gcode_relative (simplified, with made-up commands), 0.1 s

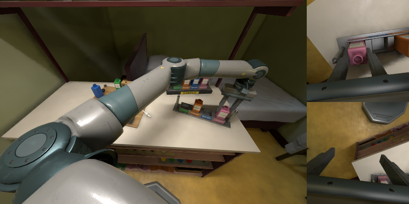R 438 -284 258, 0 0 -100, 0 100 0, 128. L 690 -78 91, -1 0 -100, -18 98 0, 45. Base. Head 34 44. Camera 124 44 554, 59 40 -70, 56 -83 0

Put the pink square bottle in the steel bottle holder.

T2 G91 G1 X0.0 Y0.0 Z0.0 A0.2 B0.0 C0.0 S56.1
